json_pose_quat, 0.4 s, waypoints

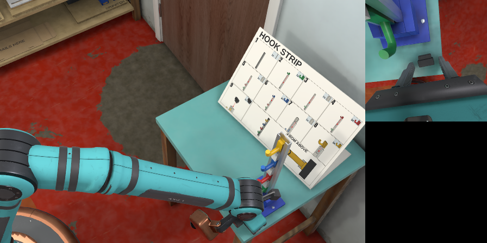R 559 -582 16, 17 -6 -98, -32 -95 0, 62. Camera 84 -691 1243, 45 31 -84, 57 -82 0
{"arm": {"position": [0.559, -0.582, 0.016], "rotation": [0.015, 0.983, -0.163, 0.087], "gripper": 0.062}}

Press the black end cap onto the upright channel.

{"arm": {"rotation": [0.014, 0.983, -0.164, 0.086], "gripper": 0.027}}
